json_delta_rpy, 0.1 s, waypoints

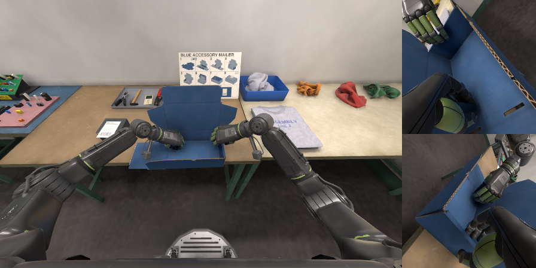R 501 -98 75, 41 2 -91, -4 100 0, 27, tips 16 26 124, 21 68 125, 4 69 125, -12 69 122, -28 71 109. L 517 126 17, 27 2 -96, -11 99 -1, 6, tips 14 -36 123, 20 -56 123, 4 -58 125, -13 -56 121, -28 -58 109. Base. Head 0 48. Camera 98 0 584, 67 0 -74, 0 -100 0

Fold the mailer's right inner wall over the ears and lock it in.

{"right": {"position": {"x": -1.7, "y": 1.4, "z": 18.9}, "rotation": {"roll": -0.3, "pitch": 5.0, "yaw": -0.9}, "grip": 0.31, "thumb": {"thumb_x": -1.4, "thumb_y": -2.3, "thumb_z": 0.2}, "index": {"index_x": 0.0, "index_y": 2.0, "index_z": -0.2}, "middle": {"middle_x": 0.0, "middle_y": 1.1, "middle_z": 0.0}, "ring": {"ring_x": 0.0, "ring_y": 0.8, "ring_z": 0.1}, "little": {"little_x": 0.0, "little_y": 0.4, "little_z": 0.5}}, "left": {"position": {"x": -2.9, "y": 0.4, "z": -13.7}, "rotation": {"roll": 0.7, "pitch": 0.5, "yaw": 0.2}, "grip": 0.12, "thumb": {"thumb_x": 0.7, "thumb_y": 1.6, "thumb_z": 0.9}, "index": {"index_x": 0.6, "index_y": -4.3, "index_z": 2.0}, "middle": {"middle_x": 0.0, "middle_y": -0.2, "middle_z": 0.1}, "ring": {"ring_x": 0.0, "ring_y": -0.7, "ring_z": 0.0}, "little": {"little_x": -0.1, "little_y": -0.8, "little_z": 0.0}}, "base": {"forward": 0.1, "left": 0.0, "turn_left": 0.0}, "head": {"pan": -0.2, "tilt": -0.1}}
